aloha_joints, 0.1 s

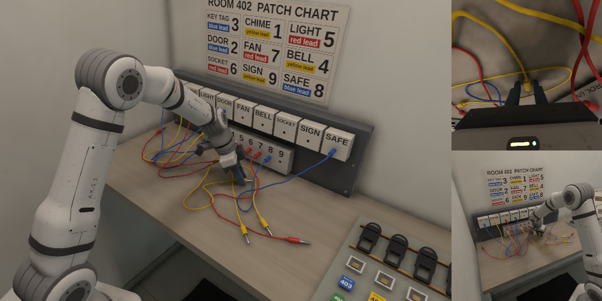R joints 17 25 105 -34 42 84, 571 -244 15, 10 -42 -90, 98 22 1, 26. Torso joints 361. Camera -184 -403 608, 81 23 -53, 29 -96 2
[0.299, 0.440, 1.831, -0.588, 0.727, 1.473, 0.23, 0.361]

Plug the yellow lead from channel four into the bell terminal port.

[0.299, 0.441, 1.831, -0.588, 0.725, 1.474, 0.00, 0.361]
